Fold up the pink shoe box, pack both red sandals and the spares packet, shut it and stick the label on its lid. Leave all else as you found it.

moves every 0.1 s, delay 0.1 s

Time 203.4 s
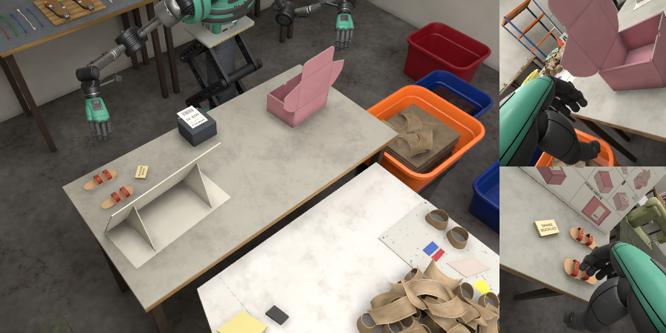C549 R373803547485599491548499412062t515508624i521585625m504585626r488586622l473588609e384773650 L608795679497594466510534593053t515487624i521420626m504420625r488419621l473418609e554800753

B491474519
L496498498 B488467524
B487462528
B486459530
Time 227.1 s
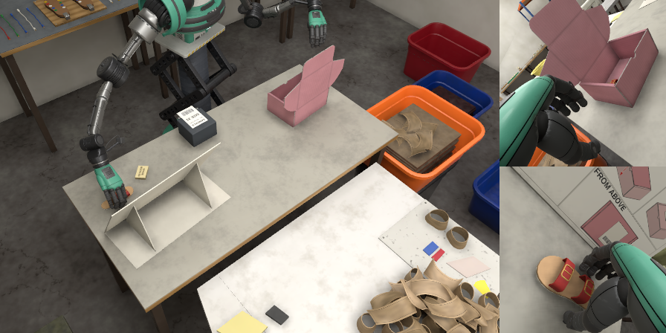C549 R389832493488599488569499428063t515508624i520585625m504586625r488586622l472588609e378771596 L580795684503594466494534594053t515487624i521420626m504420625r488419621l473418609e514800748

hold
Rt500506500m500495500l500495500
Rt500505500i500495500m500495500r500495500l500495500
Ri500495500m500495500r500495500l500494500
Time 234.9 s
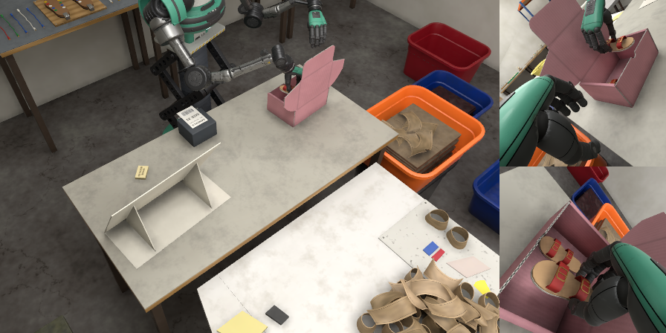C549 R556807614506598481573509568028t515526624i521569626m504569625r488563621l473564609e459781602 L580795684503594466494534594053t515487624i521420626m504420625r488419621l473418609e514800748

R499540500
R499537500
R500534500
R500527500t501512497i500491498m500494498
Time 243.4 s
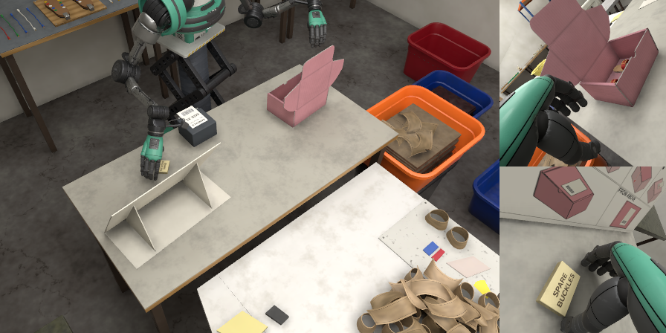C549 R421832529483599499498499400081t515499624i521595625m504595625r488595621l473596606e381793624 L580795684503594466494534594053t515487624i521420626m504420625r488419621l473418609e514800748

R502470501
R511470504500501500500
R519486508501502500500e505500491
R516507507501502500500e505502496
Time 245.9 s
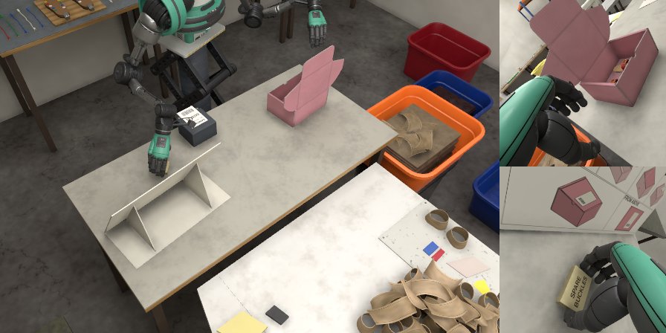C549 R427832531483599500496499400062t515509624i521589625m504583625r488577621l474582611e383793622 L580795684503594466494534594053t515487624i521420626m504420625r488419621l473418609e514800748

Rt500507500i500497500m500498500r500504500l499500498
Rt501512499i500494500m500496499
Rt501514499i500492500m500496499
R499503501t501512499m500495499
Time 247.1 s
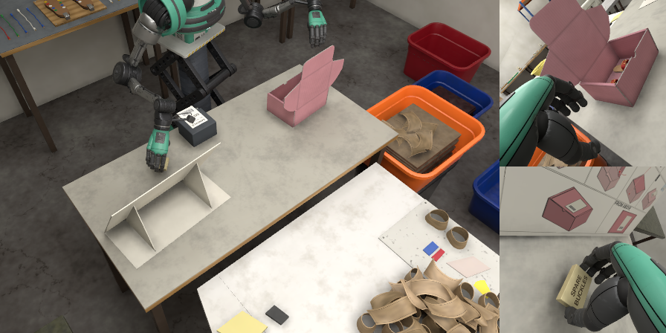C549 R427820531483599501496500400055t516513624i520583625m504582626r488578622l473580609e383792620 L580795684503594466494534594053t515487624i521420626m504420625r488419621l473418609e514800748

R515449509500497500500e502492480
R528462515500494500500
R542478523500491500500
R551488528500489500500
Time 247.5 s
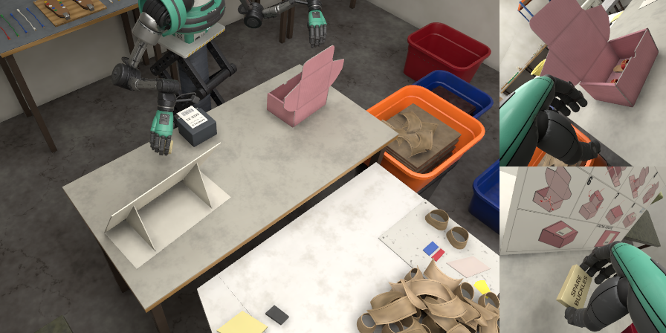C549 R437804537483599499504499400055t515513624i521583625m504582626r488578622l473580609e384790613 L580795684503594466494534594053t515487624i521420626m504420625r488419621l473418609e514800748

R556495531501488500500
R558497532501488500500
R559497533500488500500
R558497533500488500500
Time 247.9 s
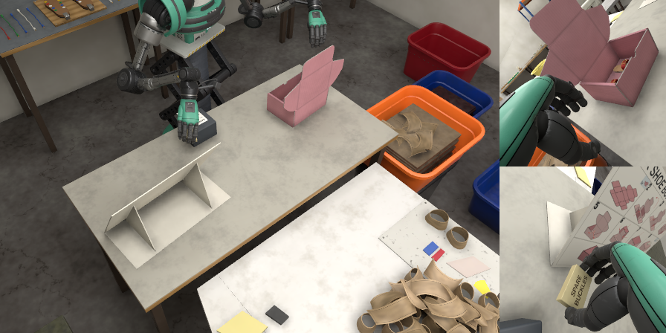C549 R461802550483598496521500402055t515513624i521583625m504582626r488578622l473580609e393791606 L580795684503594466494534594053t515487624i521420626m504420625r488419621l473418609e514800748

R558497533501487499500
R558497533501487499500
R557497535501487499500
R555497537501488499500
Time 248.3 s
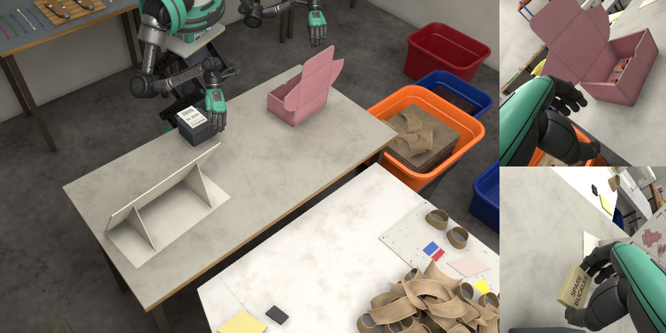C549 R482801562483598493536500407055t515513624i521583625m504582626r488578622l473580609e404792602 L580795684503594466494534594053t515487624i521420626m504420625r488419621l473418609e514800748

R553497540500487499500e540502497
R551496542500487500500
R549496544501487500500
R549497546501487499500
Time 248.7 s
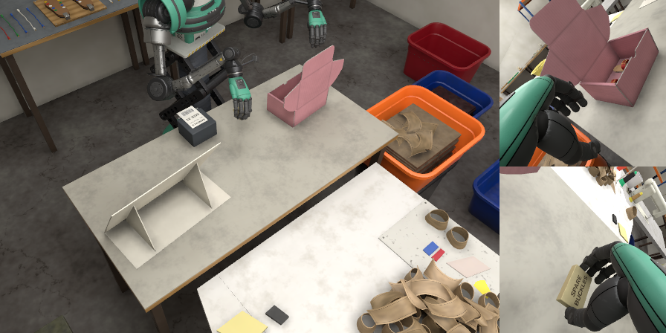C549 R506799581485598490554500416055t515513624i521583625m504582626r488578622l473580609e426794601 L580795684503594466494534594053t515487624i521420626m504420625r488419621l473418609e514800748

R548497546501486499500
R547496547500486499500
R547496547500486499500
R547496547501487499500e540492513
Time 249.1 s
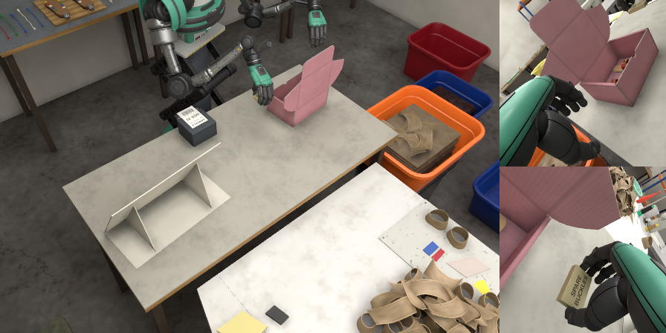C549 R526798600487598487570500428055t515513624i521583625m504582626r488578622l473580609e443793606 L580795684503594466494534594053t515487624i521420626m504420625r488419621l473418609e514800748

R547496546501487499500e539482502
R544496543501487499500e536474493
R528498527e523480493
R510499510501497499500
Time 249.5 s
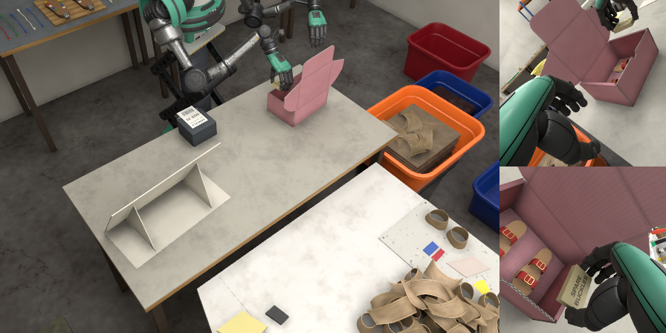C549 R542797616489598486580500440055t515513624i521583625m504582626r488578622l473580609e455787606 L581795684503594466494534594053t515487624i521420626m504420625r488419621l473418609e514800748

hold
hold
R500500499500500500500
hold
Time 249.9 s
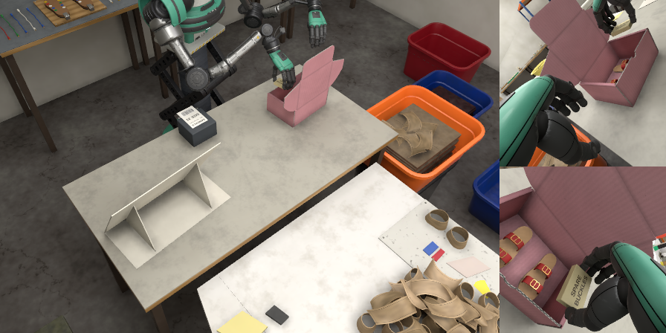C549 R543797617490599486581500441055t515513624i521583625m504582626r488578622l473580609e457785606 L580795684503594466494534594053t515487624i521420626m504420625r488419621l473418609e514800748

B500503498
B499512491
B499524482
B498535474
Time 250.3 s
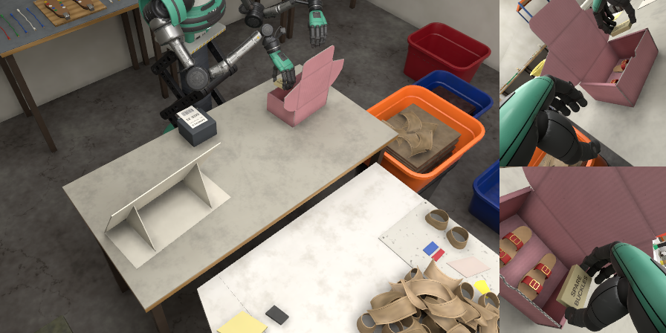C549 R543797617490599487579500439055t515513624i521583625m504582626r488578622l473580609e458785609 L582794684502594466496534594053t515487624i521420626m504420625r488419621l473418609e518800750

B498543469
B498547466
B498545467
B498539471
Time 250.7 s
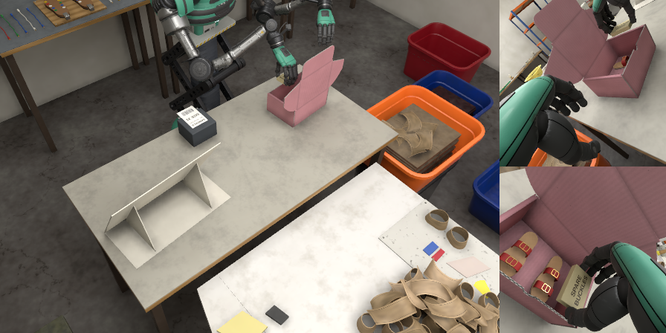C549 R547797625488598487574500433055t515513624i521583625m504582626r488578622l473580609e460785620 L591795687499594466504534594053t515487624i521420626m504420625r488419621l473418609e529800756

B498530477
B499519486
hold
hold
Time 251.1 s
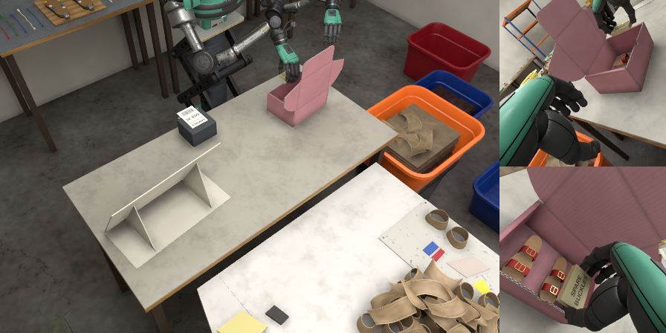C549 R549797628487598487570500429055t515513624i521583625m504582626r488578622l473580609e462785630 L597795689497594466509534593053t515487624i521420626m504420625r488419621l473418609e541800762

hold
hold
hold
hold
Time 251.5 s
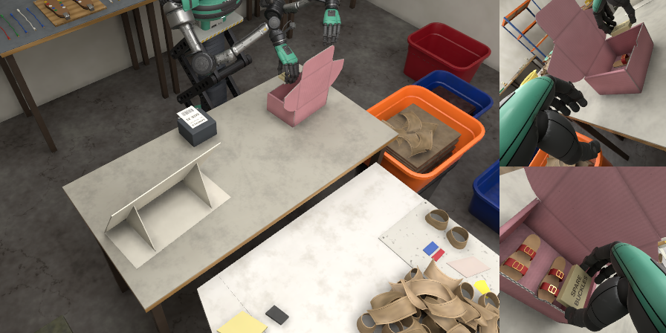C549 R548797627488599488570500429055t515513624i521583625m504582626r488578622l473580609e462785630 L596794688497594466509534594053t515487624i521420626m504420625r488419621l473418609e541800762

hold
hold
hold
hold
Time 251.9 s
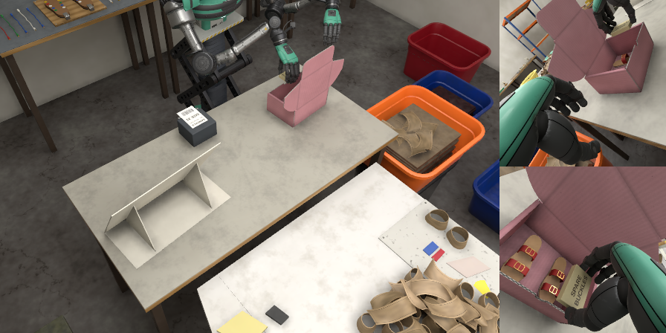C549 R548797628488598488570500429055t515513624i521583625m504582626r488578622l473580609e462785630 L596795688497594466509534594053t515487624i521420626m504420625r488419621l473418609e541800762

R514504496e507491495
R527508491e516485495
R534511488e521485500
R532511489
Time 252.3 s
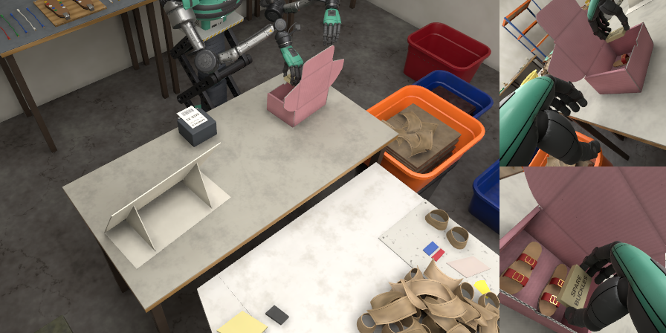C549 R557800625487598488570500429055t515513624i521583625m504582626r488578622l473580609e467781629 L596795688497594466509534594053t515487624i521420626m504420625r488419621l473418609e541800762

R520506493
hold
R501499500
hold
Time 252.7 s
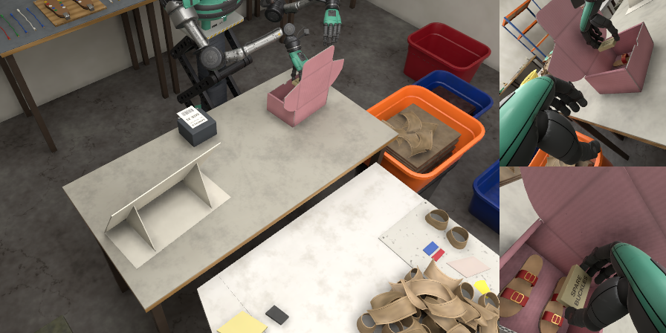C549 R562801623487598488570500429055t515513624i521583625m504582626r488578622l473580609e471779631 L596795688497594466509534594053t515487624i521420626m504420625r488419621l473418609e541800762

hold
hold
hold
R500520499500501500500
R501539498
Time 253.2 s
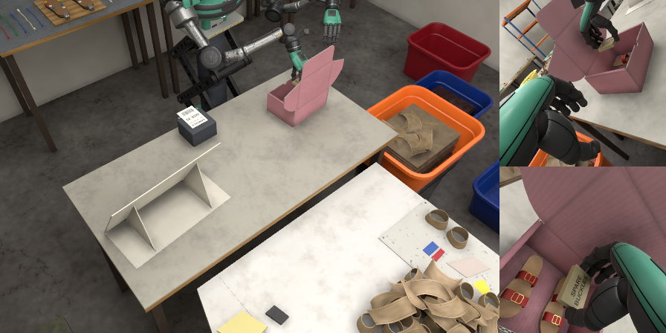C549 R563804623488598488570500428055t515513624i521583625m504582626r488578622l473580609e470780631 L596795688497594466509534594053t515487624i521420626m504420625r488419621l473418609e541800762

R500548498
R500543499
R499539500
R500534500
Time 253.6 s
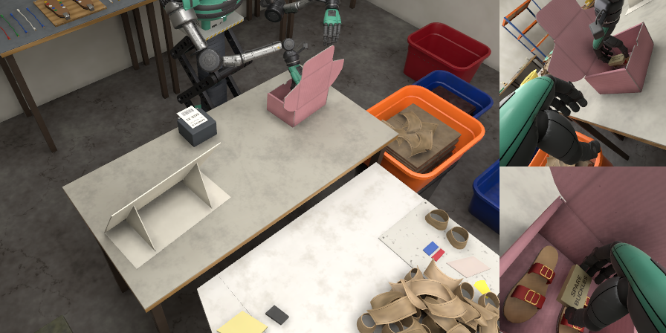C549 R563822622487598488569500428055t515513624i521583625m504582626r488578622l473580609e467785634 L596795688497594466509534594053t515487624i521420626m504420625r488419621l473418609e541800762

R500527500
R500519501
R500510500e498500499
hold
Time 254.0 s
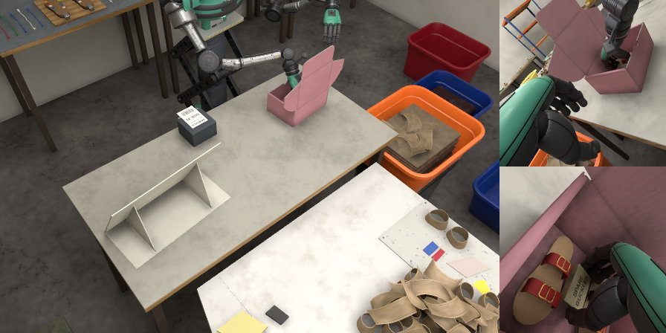C549 R563830622488598488569500428055t514513624i520583625m504583626r488578622l473580609e466787636 L596795688497594466509534594053t515487624i521420626m504420625r488419621l473418609e541800762

R499502500
hold
Rt500510499i501497500m500493499
Rt500504500i500499500m500497500
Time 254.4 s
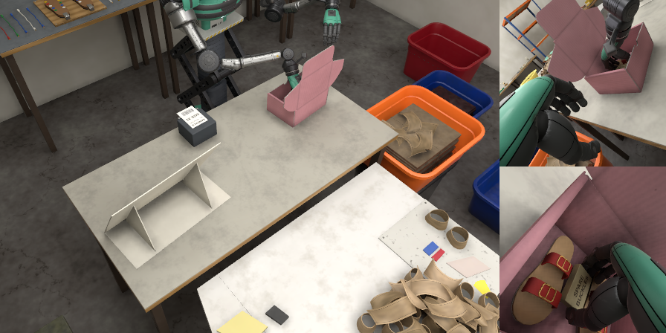C549 R563830622488599488570500428057t514512624i520584625m504584626r488578622l473580609e466786635 L596795688497594466509534594053t515487624i521420626m504420625r488419621l473418609e541800762

Rt500499500i500501500m500501500
Rt500499500m500501500r500502500l500502500
Rt500498500i500502500m500502500r500503500l500503500
Rt500498500i500503500m500502500r500504500l500504500
Rt500494500i500506500m500505500r500506500l500506500
Rt501494500i500508500r500509500l500509500
Ri501508500
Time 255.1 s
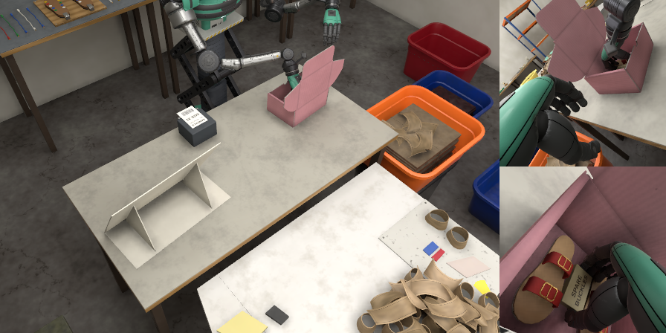C549 R563830623488599488570499428062t514509624i520586625m504586626r488582622l473584609e466786635 L596795688497594466509534594053t515487624i521420626m504420625r488419621l473418609e541800762

Rt501498500i501507500
hold
Ri501504500
Ri501502500m500499500
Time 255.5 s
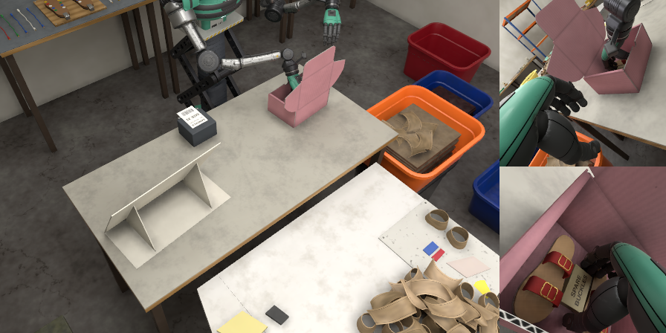C549 R563831623488599488570499428071t515505624i521593625m504589626r488589622l473591608e466786635 L596795688497594466509534594053t515487624i521420626m504420625r488419621l473418609e541800762

hold
Ri501500500
Ri501499500
Lt500502500i500497500m500499500r500501500
Ri501498500 Lt500509501i501489501m500493501r500511498l500505500
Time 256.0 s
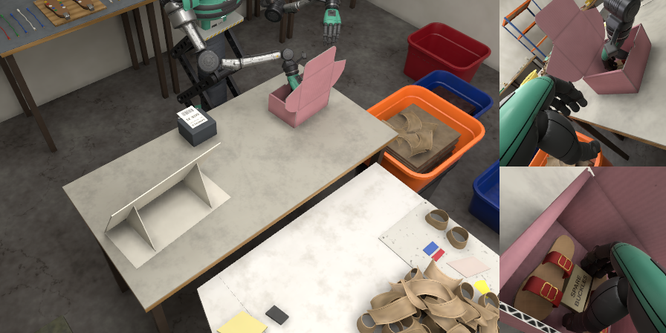C549 R563831622488599488570499428072t515504624i521594625m504588626r488589622l473591608e466786635 L596795688497594466509534594053t515487624i521419626m504420625r488419621l473418609e541800762

Ri500497500 Lt500518500i502480500m501483501r501533479l502523495
Lt501522499i503480499m502478500r502538459l506540477
Ri500497500 Lt501517498i502488499m502481499r502526453l505537456
Ri500497500 Li501494498r502510469l504519458
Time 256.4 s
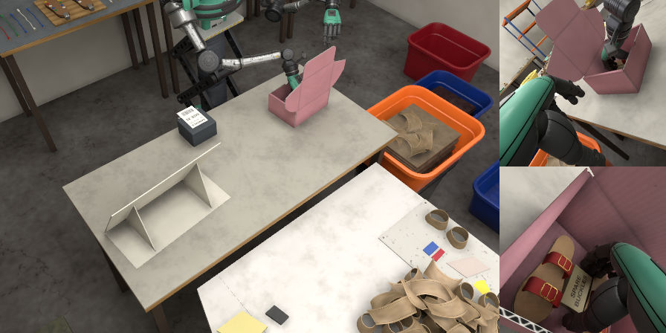C549 R563831622488599488570499428071t515504624i521592625m504588626r488589622l473591608e466786635 L596795688497594466509534594096t515509624i524397625m506398626r489459583l478458587e541800762

Ll501504476
Lr500500498
R499500500t500502500i500495500m500498499r500498500l500498501 L500499499t500499501i500503501m500501500r500499495l500500496
R499488500t500503500i500496500m500499499 L497486484500495500500t500493501i500511501m500507500
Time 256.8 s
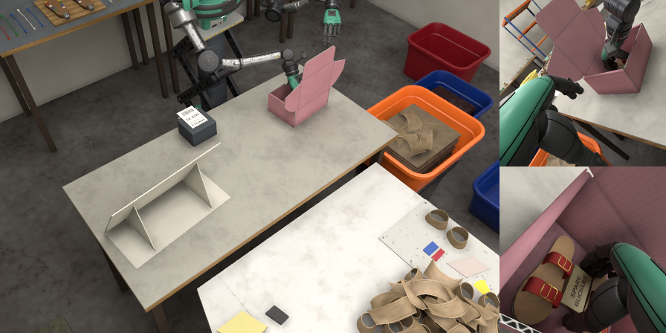C549 R563831622488599488570499428070t515505624i521591625m504588626r488589622l473591608e466786635 L596795688497594466509534594096t515512623i524395624m506394625r490460570l479461562e541800762

R500471500t500508500i500494500m500498499 L493468465500489500500t500488501i500516501m500512500
R501452499t500501500i500498500 L489457454500485500500t500485501m500512500
R500443499500499500500 L489455452500484500500i500511500m500512500e516493467
R495446500499493499500m500500501 L489455451499484500500i500512500m500512500e517491462
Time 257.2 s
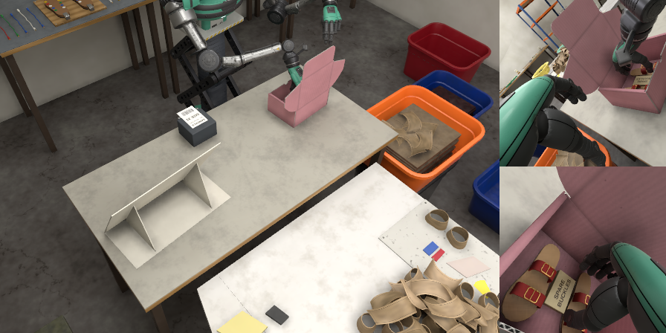C549 R563814622488599488570499428063t515508624i521586625m504586625r488587622l473589609e468783633 L593780671503594467492534594072t516497626i524412625m506408625r490460566l479461559e546798752

R490458500497486498500 L489456451499485499500t499497498i500512500m500512500e518487459
R486475498497482498500 L488459450499484499500t499493500i500512500m500512500e517483456
R486487497497481497500 L488461448500483500500t500488500i500507500m500512500e514479453
R484496498496479497500 L488464445499483500500t500488500i500505500m500511500e512475453
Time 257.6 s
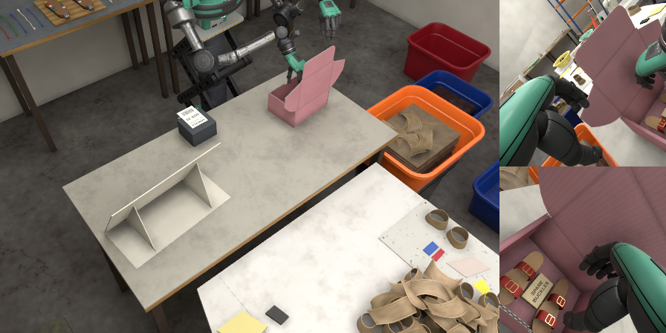C549 R559802622494598482582495443064t515507624i521586625m504587626r488587622l473589609e463781627 L589764653510594467473534590054t515492625i524425625m506421626r490460566l479461559e552793739

R483498498495476496500 L488467443499482499500t500490500i500504500m500505500e516469459
R482499497495474496500 L487472442500482499500t500498500i500501500m500501500e522462465
R483499495495474496500 L487475441500481500500t501495499i500505499m500504499r500500499e524453467
R485500493495474496500 L487477439499481500500t500498500i500501500m500502500r499500500e520445465
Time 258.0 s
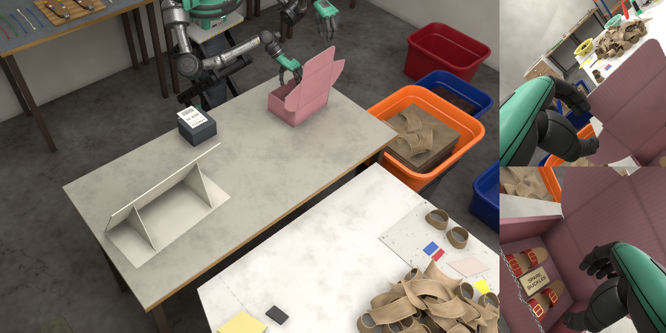C549 R553801621507597475596487475064t515507624i521586625m504586626r488587622l473589609e448782621 L584751630518594471452534581038t515482625i524429625m506428626r490460566l479461559e559780721

R487500490496473496500 L488477440499481499500t500495500e512440463
R489500488496473496500 L492484459499487499500t500495500i500501500m500502500e504456473
R490500487495473496500 L497493483499494500500t500499500i500499500m500499500e500480489
R493500485495473496500 Lt500499500m500499500
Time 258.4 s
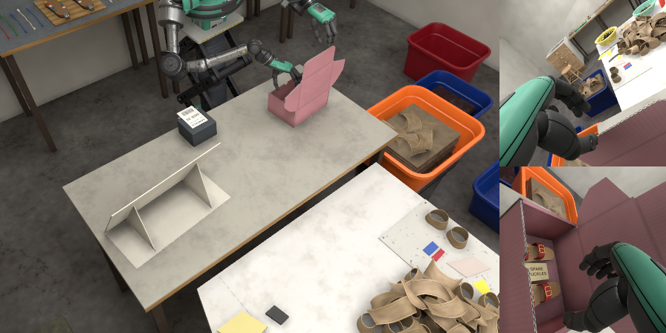C549 R547801616524593474596481519064t515507624i521586625m504586626r488587622l473589609e431776613 L580743610524594475435535568030t515476624i524431625m506431625r490460566l479461559e564757706

R495500484495473496500
R496500481496473496500
R496500479496474496500
R497500478495474496500
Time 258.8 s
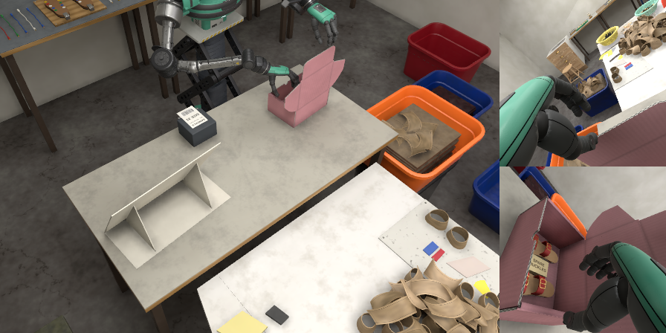C549 R546801610537590478583478551064t515507624i521586625m504586626r488587622l473589609e426770610 L580743610524594475435535567032t515476624i524430625m506430625r490460566l479461559e564757707

R497500480495474496500
R499498488497481497500
R500499496499491498500
hold
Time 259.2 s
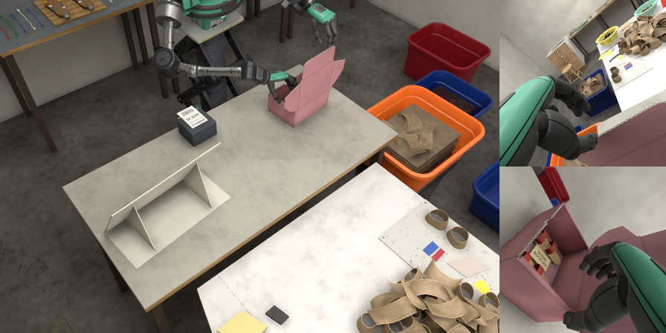C549 R546801603547587486563478575064t515507624i521586625m504586626r488587622l473589609e429769609 L580743610524594475435535568032t515476624i524430625m506430625r490460566l479461559e564758707

hold
R501511500498499499500 L499506500t500499500i500501500m500502500e504499504
R502522500495497497500 L500513500t500496500e507500509
R503528500494496497500 L500517501t500490498i499505499m500505498r500500498l500499499e506503509
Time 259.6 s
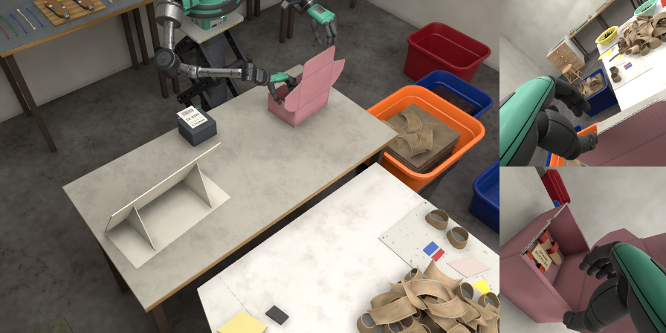C549 R546804603548586486561478576064t515507624i521586625m504586626r488587622l473589609e429770610 L580745610524594475435535568031t515476624i524430625m506431625r490460566l479461559e565757707

R504527500494496496500 L500517501t500498500i500501500m500502500r501500500l500499500
R504528500495497496500 L499517501t500502500m500499500l500500501
R503526499495497496500 L499516501m500498501r500500501
R503523499496497497500 L499515501e496513503
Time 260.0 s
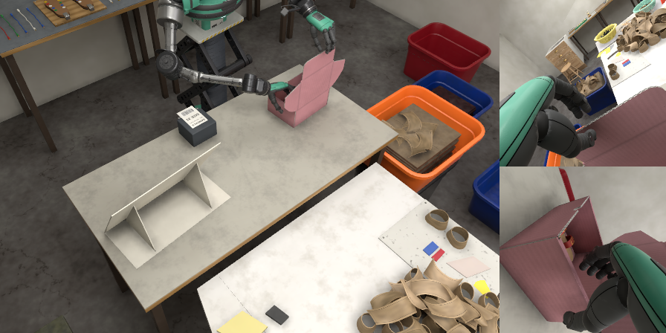C549 R548816603555582481556482581064t515507624i521586625m504586626r488587622l473589609e430776613 L580753610524594475435535568027t515473624i524432625m506432625r490460566l478461560e566761711

R502521500497498498500 L499516501
R502518501 L499516500
R501515501 L499515501
R500509501 L500509501
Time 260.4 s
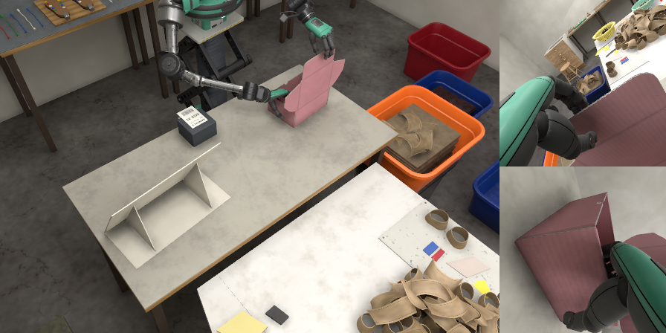C549 R549824603556580480554483583064t515507624i521586625m504586626r488587622l473589609e432779615 L580760611524594475435535568028t515474624i524432625m506432625r490460566l478461560e565766713

hold
Ri500500501
L500500500
Ri500500501 Lt500498500i500502500m500503500
R500503500 Lt500496500i500504500m500505500
R500506500 Lt500496500i500504500m500505500
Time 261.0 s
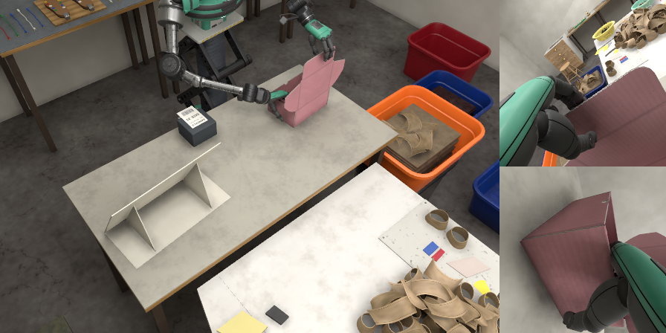C549 R549825603557580480554483582064t515507624i521586626m504586626r488587622l473589609e432779616 L580761611524594475435535568027t515474624i524432625m506432625r490460566l478461560e565766713

R500506501i501500500 Lt500496500i500504500m500505500
Lt500497500i500504500m500505500
Lt500497500i500504500m500505500
Lt500497500i500504500m500505500
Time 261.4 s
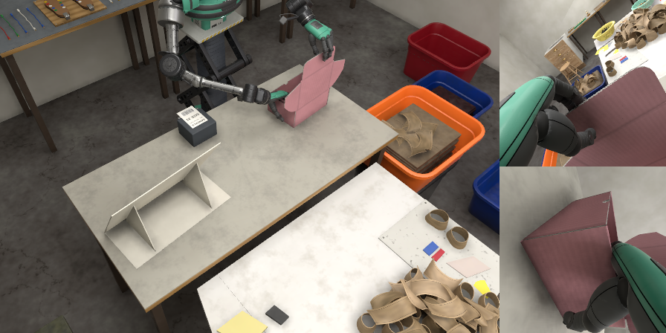C549 R549825603557580480554482582065t515507624i520587626m504586626r488587622l473589609e432780616 L580760611524594475435535568016t515469624i524438625m506440625r490460566l478461560e565766713

Ri502500500 Lt500497500i500505500m500505500
Lt500497500i500505500m500505500
L500500500498500498500t499496500i500505500m500506500
Ri503500500 L498501502494500494500i500505500m500505500
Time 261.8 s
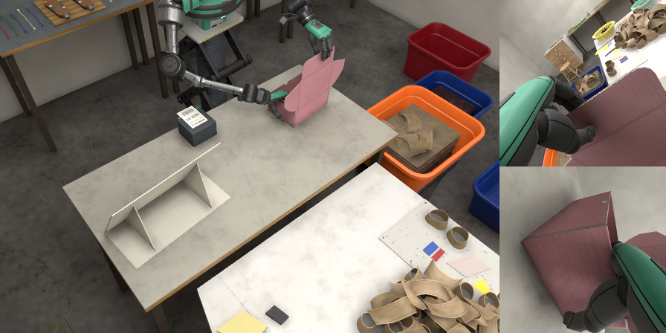C549 R549825603557580480554482582065t515507624i520587626m504586626r488587622l473589609e432780616 L580761611524594475435535568008t516466624i524443625m506445626r490460566l478461560e565766713

L493503508489500489500t500496500i500505500
L484505516485500486500t500498499i500501499m500503498
Ri502499500 L480509521483500484500t501488496i498505498m499507496r500500498l501500498
L481514520482500483500t502479491i497509495m499511493r500500497
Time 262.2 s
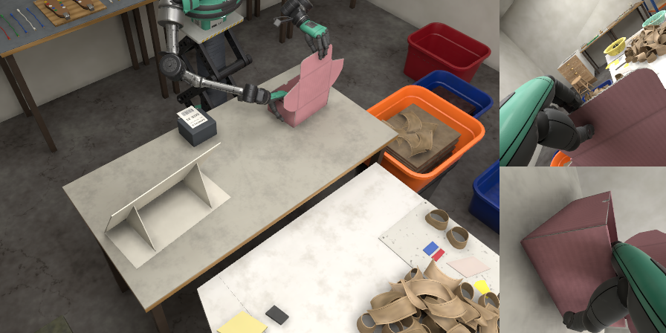C549 R549825603557580480554482582065t515507624i521587625m504586626r488587622l473589609e432780616 L576761615539583460442556560002t515464624i524447625m507448626r490460566l478461560e565775724

L484519516481500482500t503477490i497511495m498513493l501499497
L489524511482500483500i498511495r500500497l501500497e493521533
Ri502499500 L493529507483500483500t502480492m497514492r500500497l501500497e492518528
R500505499i502499500 L497534503483500484500m500514492l500500498e490516522
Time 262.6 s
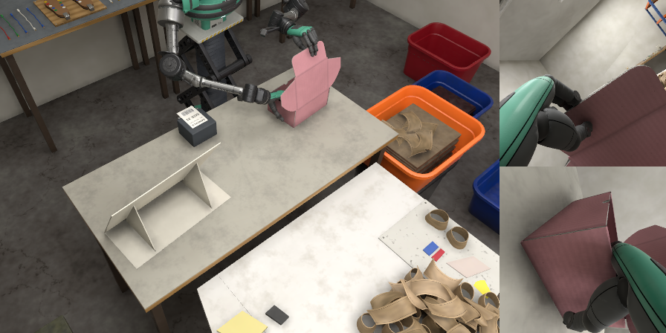C549 R549825603557580480554482582065t515507624i521587625m504586626r488587622l473589609e432780616 L570765621557557441460582540000t515459622i523446625m505447626r490460562l479461556e563784737

L501539499483500484500t503481492r500499497l500500498e488515515
L503538495484500484500m497515492r500499497l500500498e489511506
L504530495486500486500t503479490i497510496l500499498
L503523496491501492500
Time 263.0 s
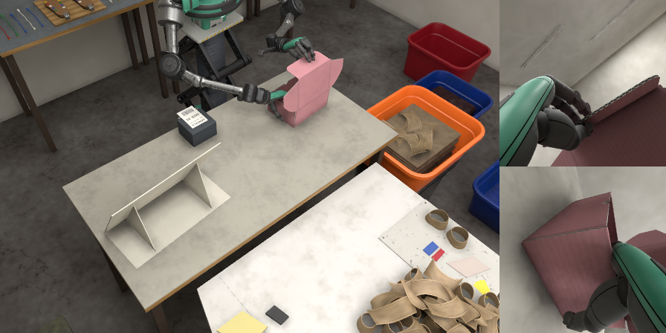C549 R549825603557580480554482582065t515507624i522587625m504586626r488587622l473589609e432780616 L570774621567529432480596521000t515461623i524448624m502446626r490459559l479461554e559788741

L502511497500501500500m503516492r500499498l500499498
Ri501498500 L501494499510500510500
L502481498517500517500
L504473495519500519500t501479490i498512495m500516492r499499499l500499499e508492494
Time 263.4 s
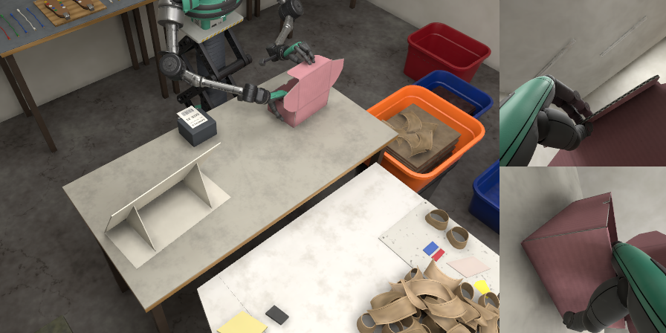C549 R549825603557580480554482582065t515507624i522587625m504586626r488587622l473589609e432780616 L570774621567527431481596519000t516460623i523446625m505446626r490458556l478459551e559788741

Ri500498501 L504475494516501515500t501478490m500514493r499498499
L502486496509501508500
Li497510496m496511495
hold
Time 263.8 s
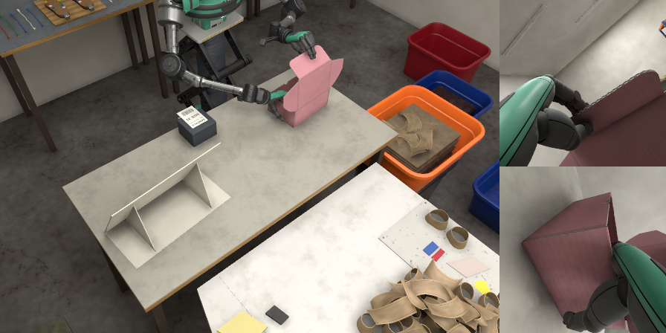C549 R549825603557580480554482582065t515507624i521586625m504586626r488587622l473589609e432780616 L571767620560550438465587536000t515460623i524447625m509447626r490457556l478458551e561785738

L500500499
Lm499513493
hold
L502501499
